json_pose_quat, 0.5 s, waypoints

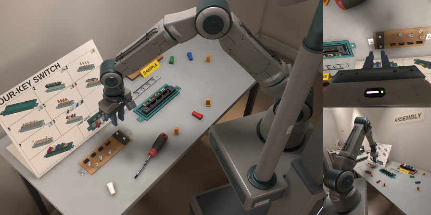R 297 516 81, 0 0 -100, -50 87 0, 22. Base. Camera -538 646 1076, 63 -22 -75, -33 -95 1
{"arm": {"position": [0.297, 0.516, 0.081], "rotation": [0.001, 0.259, -0.966, 0.002], "gripper": 0.022}, "base": [0.000, 0.000, 0.000]}

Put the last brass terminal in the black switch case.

{"arm": {"position": [0.262, 0.568, 0.072], "rotation": [0.001, 0.261, -0.965, 0.001]}}
